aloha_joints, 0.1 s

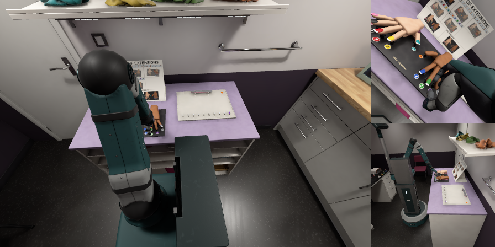R joints 84 23 134 -6 0, 117 -420 81, -1 14 -99, 10 -99 -14, 17, tips 17 25 107, 17 69 108, 7 44 74. Torso joints 656. Base. Head -94 52. Camera -65 97 781, -4 -62 -78, -100 7 0
[1.471, 0.409, 2.338, -0.110, 0.002, 0.18, 0.017, 0.025, 0.107, 0.017, 0.069, 0.108, 0.007, 0.044, 0.074, 0.656, 0.000, 0.000, 0.000, -1.637, 0.901]

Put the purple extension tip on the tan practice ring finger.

[1.481, 0.416, 2.328, -0.111, 0.001, 0.19, 0.017, 0.023, 0.107, 0.017, 0.070, 0.108, 0.007, 0.044, 0.074, 0.656, 0.000, 0.000, 0.000, -1.636, 0.901]
